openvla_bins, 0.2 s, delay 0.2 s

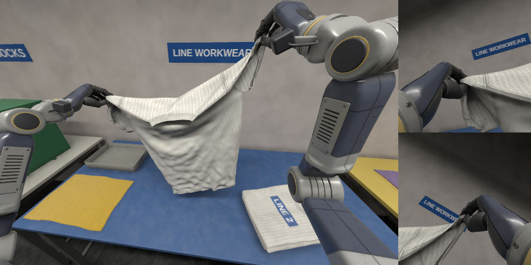R 166 -244 359, -18 -12 98, -7 -99 -14, 0, tips 11 52 119, 21 58 126, 3 61 126, -12 53 122, -28 54 109. L -347 -121 521, 42 8 91, 10 99 -14, 0, tips 17 -53 119, 23 -62 127, 4 -56 125, -13 -50 122, -27 -53 109. Base. Head 6 30. Camera 746, 0 -86 -50

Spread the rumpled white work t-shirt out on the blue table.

133 134 131 127 129 129 0 128 128 128 128 128 128 128 128 128 128 128 128 128 128 128 120 111 115 134 122 138 0 128 128 128 128 128 128 128 128 128 128 128 128 128 128 128 128 128 128 128 128
